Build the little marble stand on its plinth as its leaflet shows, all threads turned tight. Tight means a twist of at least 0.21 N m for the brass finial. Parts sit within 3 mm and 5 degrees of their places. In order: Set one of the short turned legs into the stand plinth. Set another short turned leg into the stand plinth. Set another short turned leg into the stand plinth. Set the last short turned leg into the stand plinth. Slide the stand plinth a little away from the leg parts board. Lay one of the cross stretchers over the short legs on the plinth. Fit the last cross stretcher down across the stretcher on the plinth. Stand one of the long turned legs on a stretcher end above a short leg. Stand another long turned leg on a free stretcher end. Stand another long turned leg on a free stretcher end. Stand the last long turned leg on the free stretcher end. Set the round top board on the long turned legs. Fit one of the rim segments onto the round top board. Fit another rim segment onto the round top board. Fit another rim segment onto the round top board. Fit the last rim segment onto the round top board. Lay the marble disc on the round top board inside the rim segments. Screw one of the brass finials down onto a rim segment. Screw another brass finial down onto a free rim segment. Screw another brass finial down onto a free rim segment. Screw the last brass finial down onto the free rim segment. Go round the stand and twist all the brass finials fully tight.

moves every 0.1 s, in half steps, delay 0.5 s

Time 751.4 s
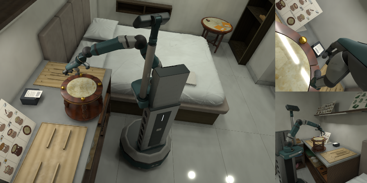C545 R404743519488598513407494465024t516520606i516574608m507543574e521674540

R480520460517474510500
R486516472511482507500
R494508485506490503500
hold
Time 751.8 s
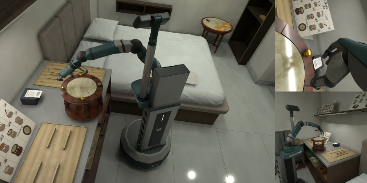C545 R396744507474593527422497437024t516520606i516574608m507543574e514680535

hold
R500500500
hold
R500502500500500502500t500501500
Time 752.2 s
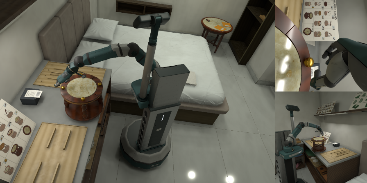C545 R392748501466589532432500426024t516520606i516574608m507543574e511683532

R502504500501498504500
R502510498505494507500
R502518498510488511500
R502524498512486513500
R502528498512486515500
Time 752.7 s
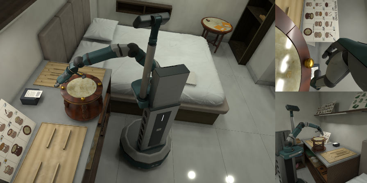C545 R392748501465588532433500426023t516520606i516574608m507543574e511683532

R502528498510488511500
R500526498505494505500
R500520500
hold
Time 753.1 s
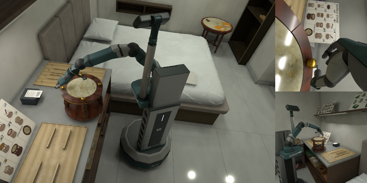C545 R392751501457584533438500421023t516520606i516574608m507543574e512683532

hold
hold
Rt501505500i501495500
hold
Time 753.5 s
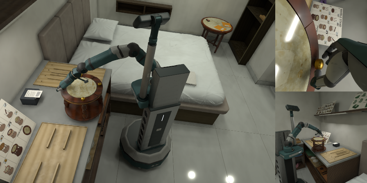C545 R392757500451580535442500418023t516520606i516574608m507543574e512683531

Ri501495500
Ri500495500
Rt499497500i500495500
Ri500495500
Rt500497500i501495500
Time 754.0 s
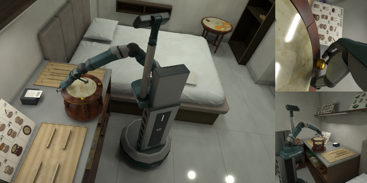C545 R392757500451580535442500418020t517522606i517571608m507543574e512683531

Rt500500499i500499500
Rt501507498i501495497m500500499
Rt501513496i502489494m500500497
R500500502t502516495i503485492
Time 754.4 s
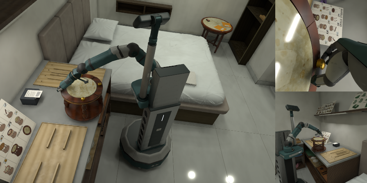C545 R392756500451580535442500418016t517523607i517565608m507543574e512683531

Rm500500497
Rm500500497
Rt501509497i502488495m500500497
Ri502488494m500500497
R500502498t500510496i502486493m500500497
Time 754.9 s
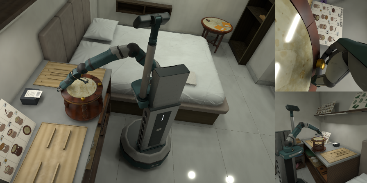C545 R392757500451580535442500418013t517526606i518563607m507543572e512683531

Rt501512495i503484492m500500497
R498502500495504497500t501515493i503482490m500500497
R498502500490510489500
R500502498488514484500m500501498
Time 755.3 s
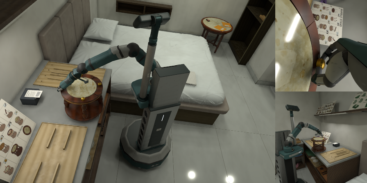C545 R392756501451580535442500418012t517527607i518564608m507543568e512683531

R504506497487516482500
R504506497487518482500i492486492
R498504500486520484500t502515491m500501499
R492500503484522484500t505515491
